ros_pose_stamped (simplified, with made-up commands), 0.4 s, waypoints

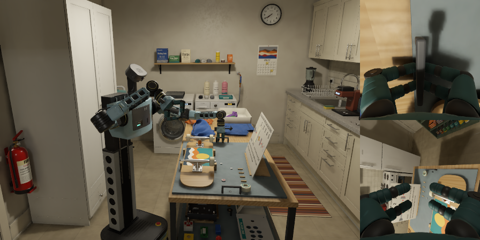R 541 -227 392, 79 0 -61, -57 -36 -74, 30, tips 19 -23 109, 19 23 109, -19 23 109, -19 -23 109. L 503 488 12, 3 -9 -100, 39 -91 10, 5, tips 19 10 109, 19 -11 109, -19 -7 109, -19 7 109. Base. Camera 1163 -1394 738, -46 85 -26, 88 47 -1
right_pose: {position: {x: 0.5409, y: -0.2273, z: 0.3917}, orientation: {x: -0.741, y: 0.506, z: -0.364, w: 0.249}}
right_gripper: {position: 0.0299}
right_thumb: {thumb_x: 0.0186, thumb_y: -0.0229, thumb_z: 0.1088}
right_index: {index_x: 0.0186, index_y: 0.0233, index_z: 0.1091}
right_middle: {middle_x: -0.0186, middle_y: 0.0232, middle_z: 0.1092}
right_ring: {ring_x: -0.0186, ring_y: -0.0230, ring_z: 0.1089}
left_pose: {position: {x: 0.5028, y: 0.4882, z: 0.0118}, orientation: {x: 0.978, y: 0.201, z: 0.008, w: 0.048}}
left_gripper: {position: 0.0049}
left_thumb: {thumb_x: 0.0186, thumb_y: 0.0101, thumb_z: 0.1090}
left_index: {index_x: 0.0186, index_y: -0.0110, index_z: 0.1088}
left_middle: {middle_x: -0.0186, middle_y: -0.0067, middle_z: 0.1095}
left_ring: {ring_x: -0.0186, ring_y: 0.0066, ring_z: 0.1094}
base: {forward: 0.0000, left: 0.0000, turn_left: 0.000}

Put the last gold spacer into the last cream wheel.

right_pose: {position: {x: 0.5408, y: -0.2275, z: 0.3917}, orientation: {x: -0.741, y: 0.506, z: -0.364, w: 0.250}}
right_gripper: {position: 0.0303}
right_thumb: {thumb_x: 0.0186, thumb_y: -0.0228, thumb_z: 0.1084}
right_index: {index_x: 0.0186, index_y: 0.0232, index_z: 0.1092}
right_middle: {middle_x: -0.0186, middle_y: 0.0235, middle_z: 0.1098}
right_ring: {ring_x: -0.0186, ring_y: -0.0233, ring_z: 0.1090}
left_pose: {position: {x: 0.5028, y: 0.4879, z: 0.0113}, orientation: {x: 0.978, y: 0.201, z: 0.007, w: 0.048}}
left_gripper: {position: 0.0000}
left_thumb: {thumb_x: 0.0186, thumb_y: 0.0061, thumb_z: 0.1071}
left_index: {index_x: 0.0186, index_y: -0.0054, index_z: 0.1061}
left_middle: {middle_x: -0.0186, middle_y: -0.0048, middle_z: 0.1064}
left_ring: {ring_x: -0.0186, ring_y: 0.0048, ring_z: 0.1061}
